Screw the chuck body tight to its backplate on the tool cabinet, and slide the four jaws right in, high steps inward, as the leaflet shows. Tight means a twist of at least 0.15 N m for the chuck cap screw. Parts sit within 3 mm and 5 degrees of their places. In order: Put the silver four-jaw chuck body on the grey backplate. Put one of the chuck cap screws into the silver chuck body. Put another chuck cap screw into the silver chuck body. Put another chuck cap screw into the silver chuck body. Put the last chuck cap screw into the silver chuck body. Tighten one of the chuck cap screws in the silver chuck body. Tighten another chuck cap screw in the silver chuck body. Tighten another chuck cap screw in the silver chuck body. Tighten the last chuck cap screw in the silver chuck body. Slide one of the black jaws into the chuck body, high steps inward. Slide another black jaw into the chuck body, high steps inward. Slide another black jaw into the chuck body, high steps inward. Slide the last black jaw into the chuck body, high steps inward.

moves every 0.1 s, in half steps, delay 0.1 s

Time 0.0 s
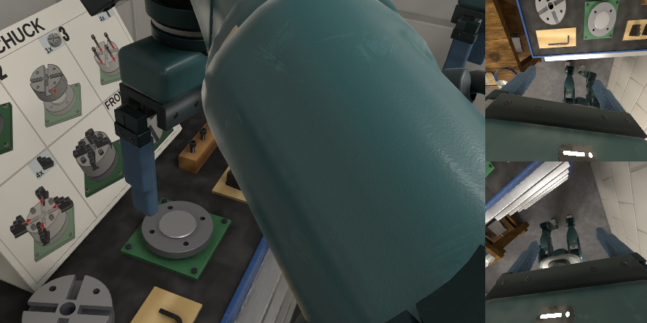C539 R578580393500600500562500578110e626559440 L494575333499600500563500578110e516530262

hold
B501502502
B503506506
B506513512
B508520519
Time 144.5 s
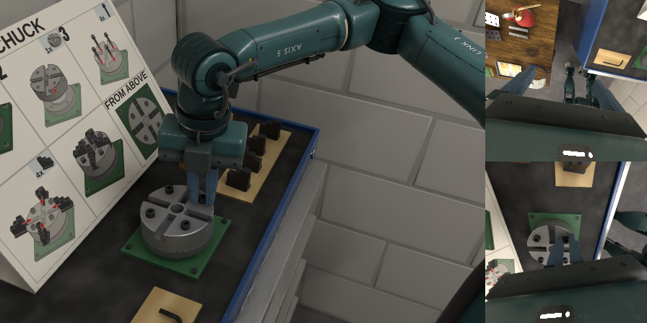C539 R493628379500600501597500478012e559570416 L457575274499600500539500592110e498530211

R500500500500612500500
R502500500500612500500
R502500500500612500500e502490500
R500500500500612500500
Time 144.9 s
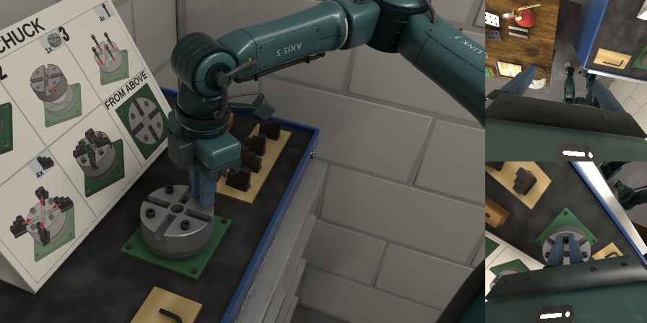C539 R493628379500600501549500413012e558569416 L457575274499600500539500592110e498530211

R500500500500612500500
R500500500500610500500
R500500500500610500500
R500500500500612500500e500490498
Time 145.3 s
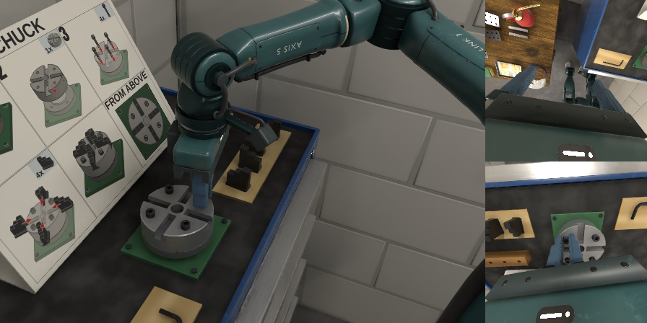C539 R493628379500600500470501405012e558568416 L457575274499600500539500592110e498529211

R500500500500612500500
R500500500500612500500
R500500500500612500500
R500500498500612500500e500490498
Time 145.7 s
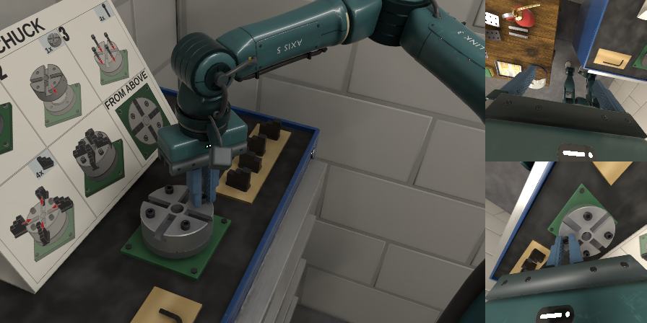C539 R493628379500600500409500458012e558566416 L457575274499600500539500592110e498530211

R500500498500612500500
R500500498500612500500
R500500500500612500500
R500500500500602500514
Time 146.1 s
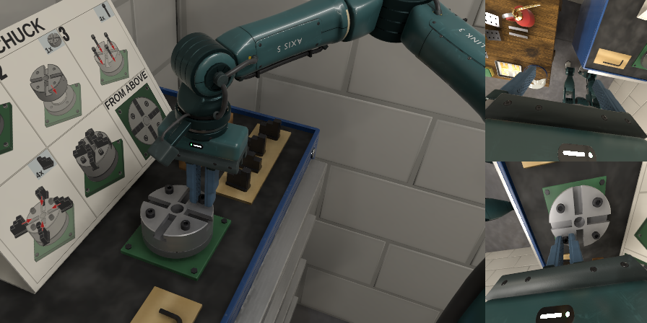C539 R493628379500600500408500539012e558564416 L457575274499600500539500592110e498529211

R500500500500566500510
Re500492498
hold
R502500500500492500500
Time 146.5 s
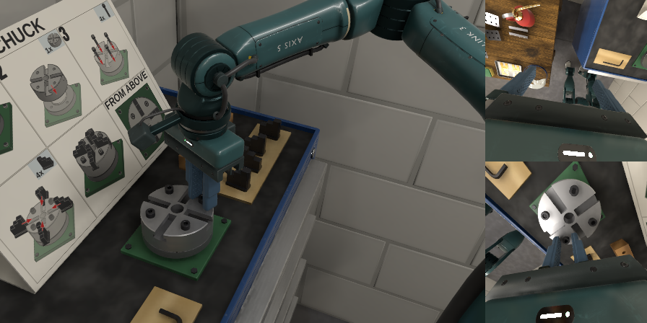C539 R493628379500600500430500572022e558563415 L457575274499600500539500592110e498529211

R502502500500454500500
R500500500500412500500
R500500500500392500500
R500500500500390500500
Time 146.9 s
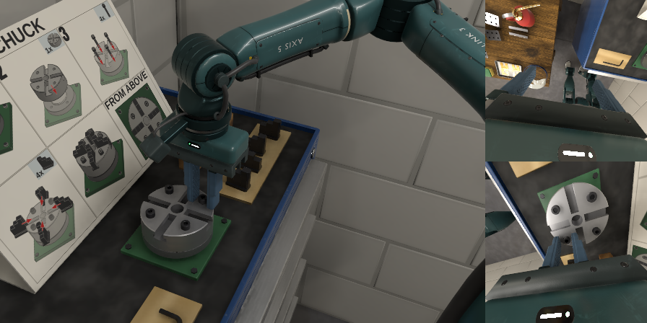C539 R493628379500600500407500536022e559564416 L457575274499600500539500592110e498529211

R500500500500388500500e500502500
R498500500500388500500
R498498500500388500500
R500500500500388500500
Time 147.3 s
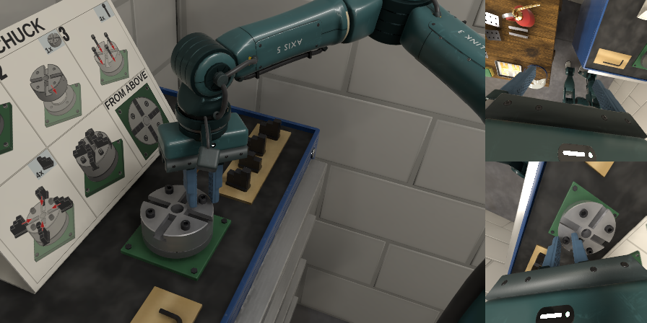C539 R493628379501600500411501455022e558565416 L457575274499600500539500592110e498530211

R502500500500388502500
R502500500500388500500e502502502
R500500500500388500500
R498500500500388500500
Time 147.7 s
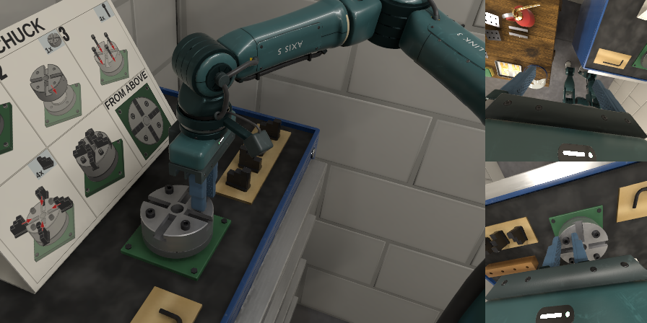C539 R494628379500600501473501404022e559567416 L457575274499600500539500592110e498530211

R500500500500388500500
R500500502500390500500
R500500500500388500500e500500500
R500500500500388500500
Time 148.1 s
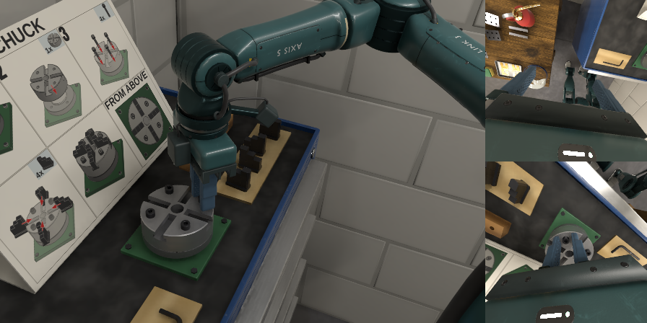C539 R494628379500600501553500415022e558569416 L457575274499600500539500592110e498529211

R500498500500388500500
R500500500500388500500
R500500500500388500500
R500502500500388500500e500500500
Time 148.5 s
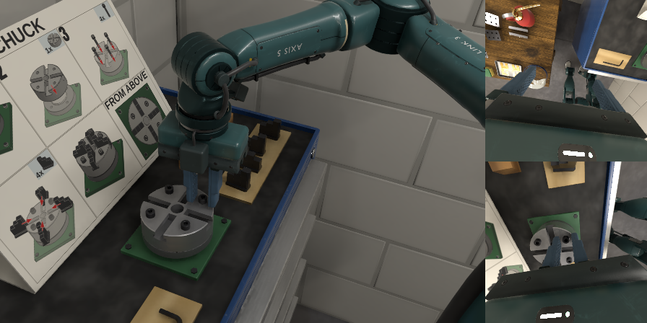C539 R493628379500600501598500482022e558570416 L457575274499600500539500592110e498529211

R500500500500388500500
R500498500500388500500
R500500500500388500500
R500500500500390500500
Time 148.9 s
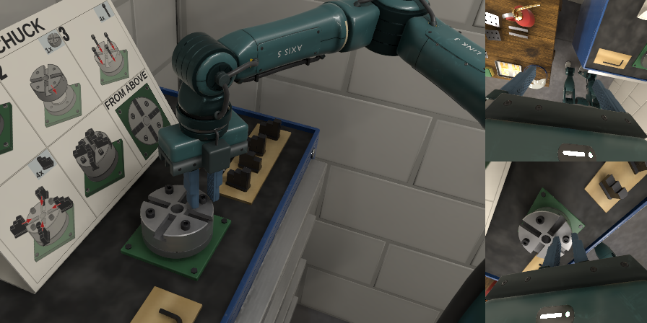C539 R493628379500600500580500560022e559570417 L457575274499600500539500592110e498529211

R500500500500388500500
R500500500500388500500e498498498
R500500500502388500500
R500500500502394500500
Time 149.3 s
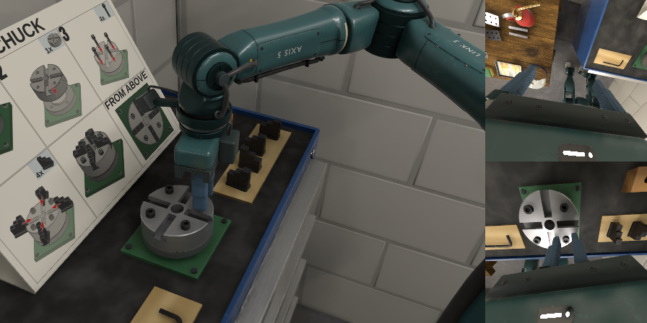C539 R493628379500600500510500600022e559571417 L457575274499600500539500592110e498530211

R500500500500434500500
R500500500500476500500
hold
hold
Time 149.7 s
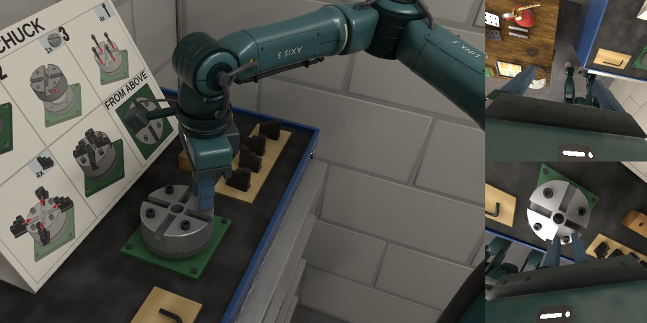C539 R493628379500600501470499595022e559572417 L457575274499600500539500592110e498530211

R500500500500500500478
hold
hold
hold
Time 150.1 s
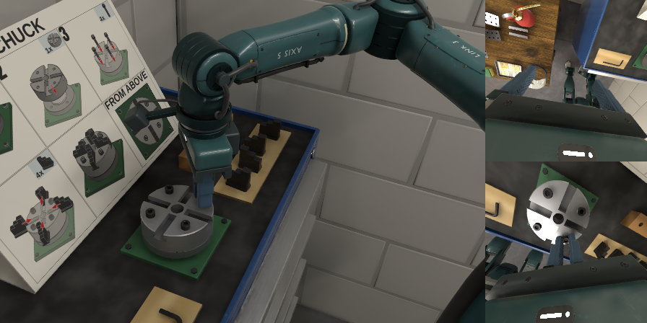C539 R493628379500600501470499595012e559572417 L457575274499600500539500592110e498530211

R500500500500526498500
R500500498500570498500
R500500498500600500500
R500500500500610500500e504492502
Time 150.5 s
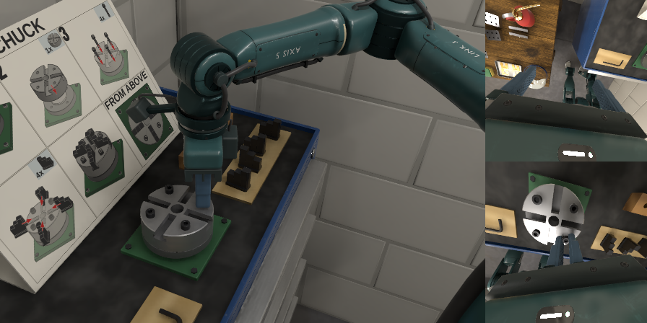C539 R493628379501600501503499600011e558572417 L457575274499600500539500592110e498530211

R500500500500610500500
R500500500500612500500
R500500500500612502500
R500500500500612502500e502492500
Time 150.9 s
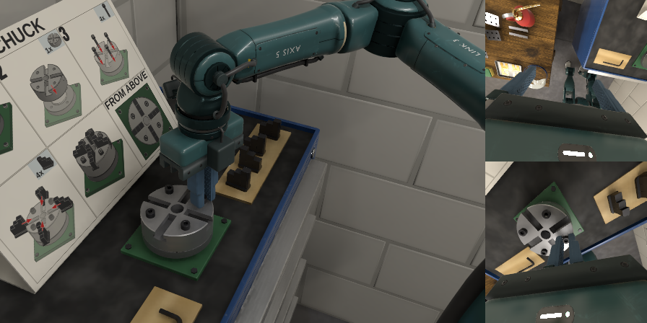C539 R493628379501600500576499565011e558571416 L457575274499600500539500592110e498530211

R500500500500612500500
R500500500500612500500
R500500500500610500500
R500500500500610500500
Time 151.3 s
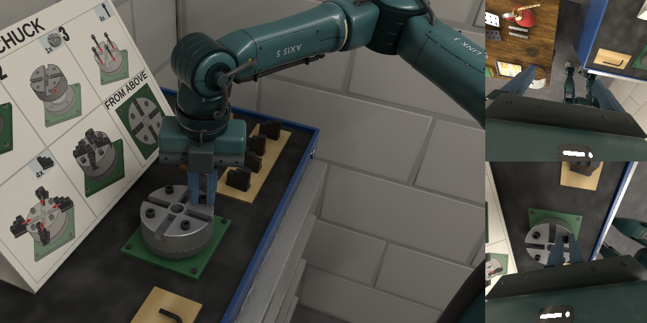C539 R493628379500600500599500489011e558570416 L457575274499600500539500592110e498530211

R502500500500612500500e502490500
R502500500500612500500
R502500500500612500500
R502500500500612500500
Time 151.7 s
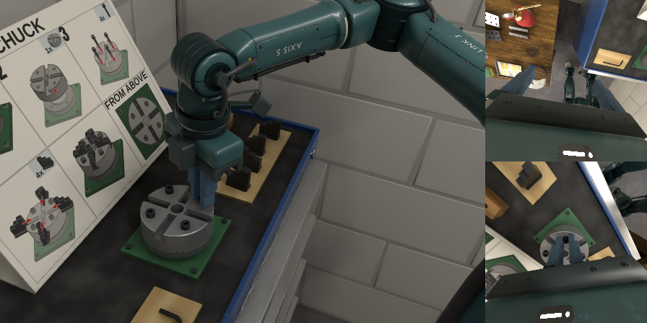C539 R493628379500600500559500419011e558568416 L457575274499600500539500592110e498529211

R502500500500612500500
R502500500500612500500e500490498
R502500500500612498500
R502500500500612498500
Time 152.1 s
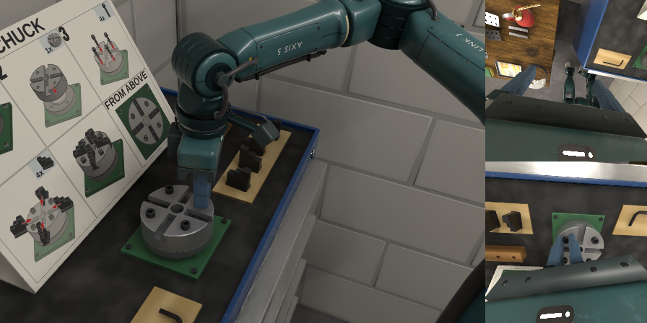C539 R493628379500600500480500402011e559568416 L457575274499600500539500592110e498530211

R502500498500612500500
R502500498500612500500
R502500498500610500500e500488498
R502500498500612498500
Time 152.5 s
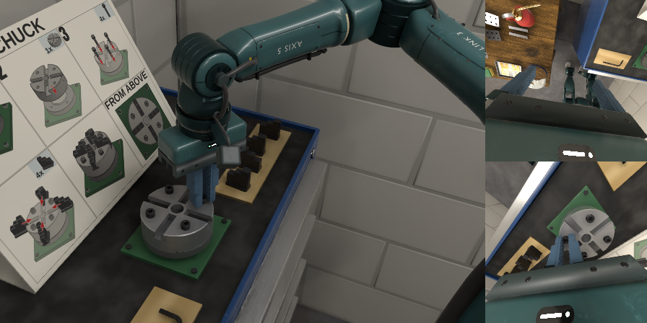C539 R493628379500600501414500449011e559567416 L457575274499600500539500592110e498530211

R502500498500610498500
R502500498500610500500
R502500498500612500500
R500500498500612500500e500486496
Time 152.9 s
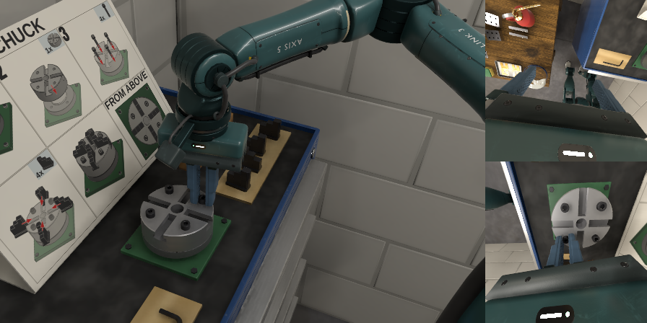C539 R493628379500600501404500528011e558565416 L457575274499600500539500592110e498529211

R500500498500586500515
R500500498500542500511
hold
R500500500
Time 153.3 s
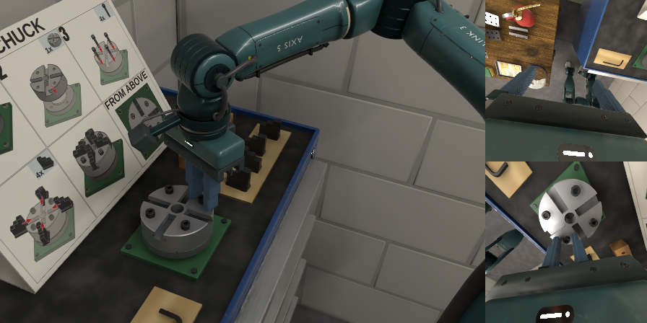C539 R493628379501600501429500571022e558563415 L457575274499600500539500592110e498530211

R500500500500476500500
R500500500498432500500
R500500500498400500500
R500500502500390500500
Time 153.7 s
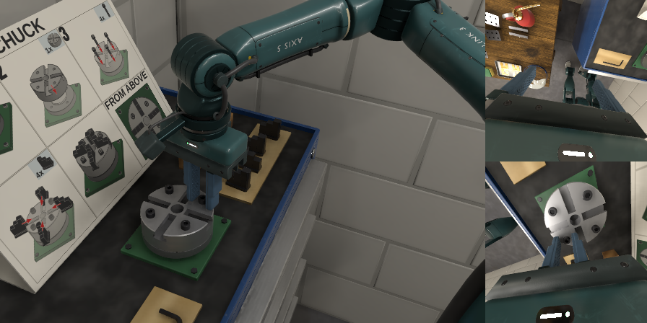C539 R493628379500600500410500544022e558564415 L457575274499600500539500592110e498530211

R500500500500388500500
R500500500500388500500e500500500
R500500500500388500500
R500498500500388500500
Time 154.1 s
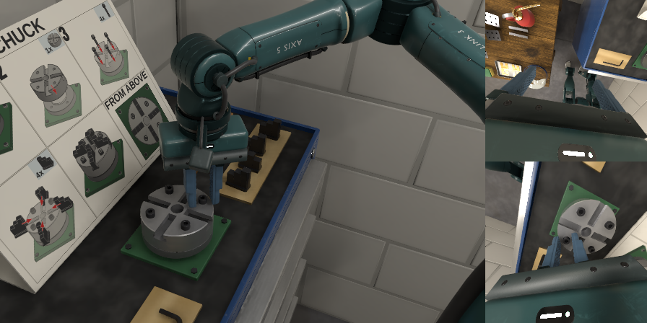C539 R493628379501600500407501464022e558565416 L457575274499600500539500592110e498530211

R500500500500388500500
R500500502500388502500
R500500500500388500500
R500500500500388500500e500502500
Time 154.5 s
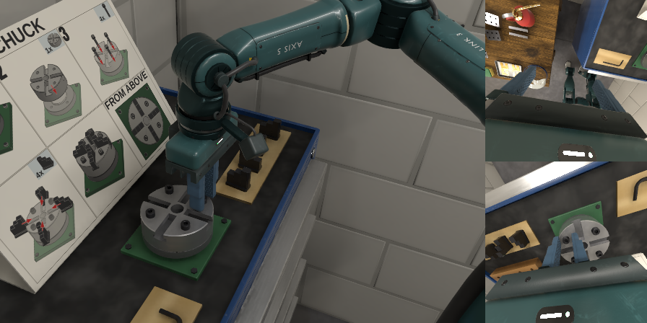C539 R494628379500600500464501407022e558567416 L457575274499600500539500592110e498530211

R500500500500388500500
R500500500500388500500
R500500500500388500500
R500500500500388500500
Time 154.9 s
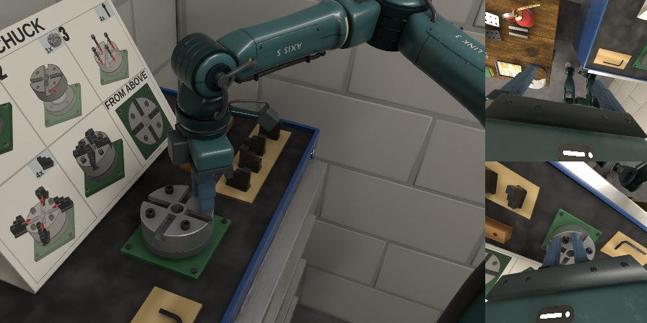C539 R493628379500600501544501410022e558568416 L457575274499600500539500592110e498530211

R500500500500388500500e500500500
R500500500500388500500
R500498500500388500500
R500500500500388498500
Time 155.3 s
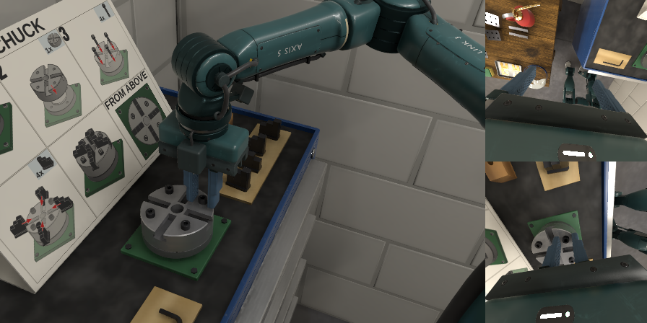C539 R493628379500600501596500472022e558569416 L457575274499600500539500592110e498530212

R500500500500388498500
R500502500500388500500e500500500
R500500500498388500500
R500498500500388500500
